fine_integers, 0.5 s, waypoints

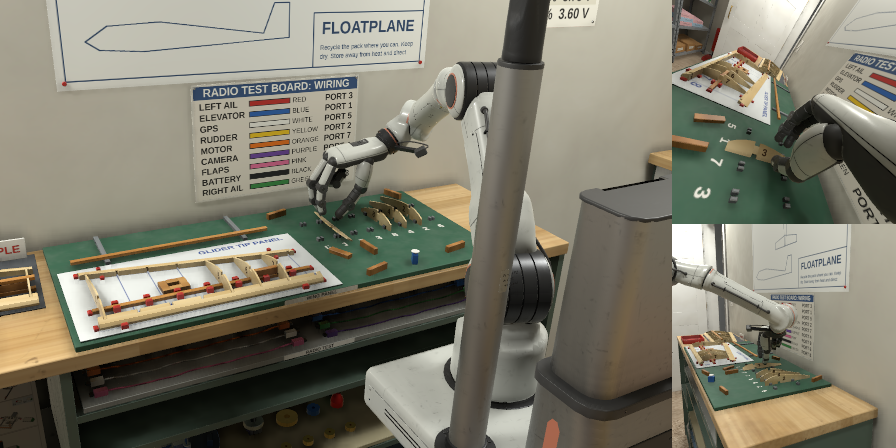R 665 -3 59, 2 34 -94, 23 91 33, 26, tips 21 43 176, 34 90 178, 9 90 178, -14 58 93, -31 56 83. Camera -654 720 669, 80 -45 -40, -47 -88 4
66536,-260,5872,-3596,-30551,-5339,2584,2140,4288,17631,3399,9001,17834,900,9003,17795,-1410,5805,9262,-3068,5607,8340

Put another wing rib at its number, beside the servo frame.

64378,962,5830,105,-31360,-40,2563,2142,4271,17635,3392,8938,17839,897,8955,17794,-1412,5759,9336,-3004,5562,8452
